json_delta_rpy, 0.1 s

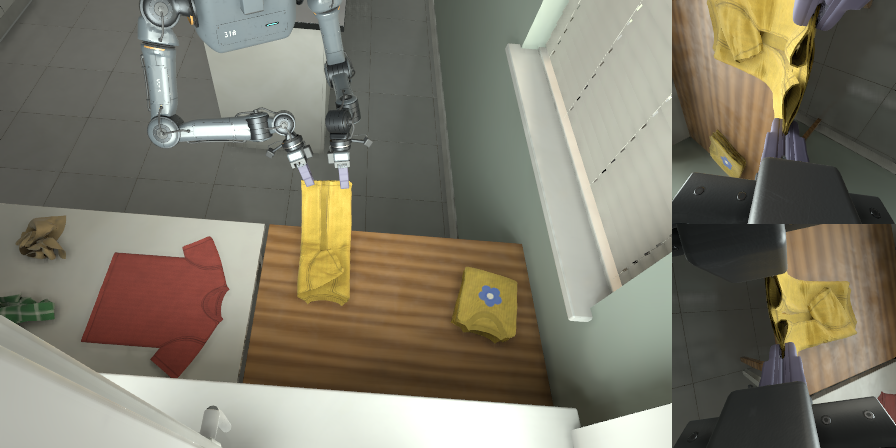R 466 24 944, 62 14 -77, 75 -41 53, 4. L 522 126 945, 54 -10 -84, -74 41 -53, 5. Base. Camera 1285 -330 2093, -47 27 -84, 43 90 5

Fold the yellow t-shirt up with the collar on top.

{"right": {"position": {"x": -0.3, "y": 0.2, "z": 6.4}, "rotation": {"roll": 0.4, "pitch": 1.0, "yaw": 0.0}, "grip": 0.01}, "left": {"position": {"x": 0.0, "y": 0.2, "z": 6.2}, "rotation": {"roll": 0.5, "pitch": 1.1, "yaw": 0.0}, "grip": 0.04}}
